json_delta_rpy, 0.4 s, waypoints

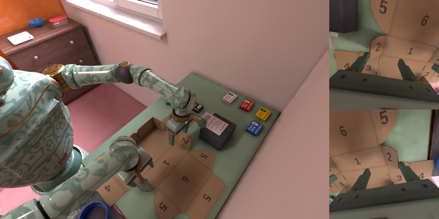R 596 -8 64, 6 10 -99, -45 -89 -12, 81. L 691 184 65, -5 -10 -99, -45 -89 11, 82. Base. Camera 775 -197 686, -22 62 -75, 96 27 -6

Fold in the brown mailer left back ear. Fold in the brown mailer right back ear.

{"right": {"position": {"x": 17.8, "y": 36.1, "z": -6.5}, "rotation": {"roll": 12.7, "pitch": -6.3, "yaw": -0.7}, "grip": 0.28}, "left": {"position": {"x": -17.0, "y": -37.0, "z": -7.3}, "rotation": {"roll": -13.2, "pitch": 6.3, "yaw": -1.0}, "grip": 0.27}}
